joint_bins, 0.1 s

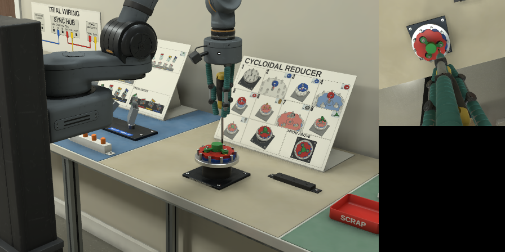R joints 31 -22 20 128 -11 37 -46, 477 -131 203, 0 -2 -100, 49 -87 2, 26. Torso joints 892. Base. Camera -650 -1079 655, 69 65 -32, 69 -72 1

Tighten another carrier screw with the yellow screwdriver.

132 120 128 129 130 128 92 0 128 128 128 128
